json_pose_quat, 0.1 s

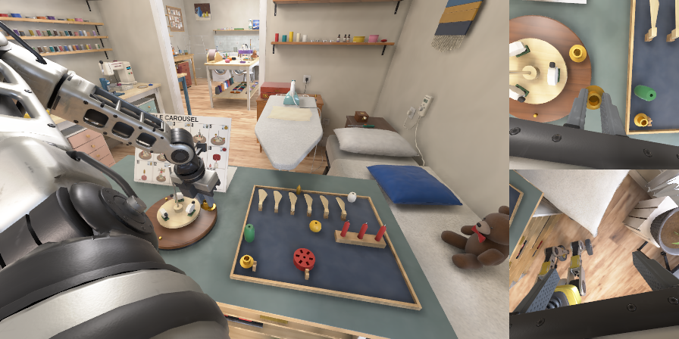R 300 -320 454, 0 0 -100, 0 -100 0, 110. L 267 487 140, 23 12 -97, 47 -88 0, 20. Base. Head 50 34. Camera 97 68 539, 53 63 -56, 77 -64 0
{"right": {"position": [0.300, -0.320, 0.454], "rotation": [0.000, 1.000, 0.000, 0.000], "gripper": 0.110}, "left": {"position": [0.267, 0.487, 0.140], "rotation": [0.030, -0.962, -0.240, -0.127], "gripper": 0.020}, "base": [0.000, 0.000, 0.000], "head": [0.871, 0.593]}

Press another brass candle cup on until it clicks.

{"left": {"position": [0.228, 0.527, 0.145], "rotation": [0.040, -0.940, -0.314, -0.124], "gripper": 0.000}}
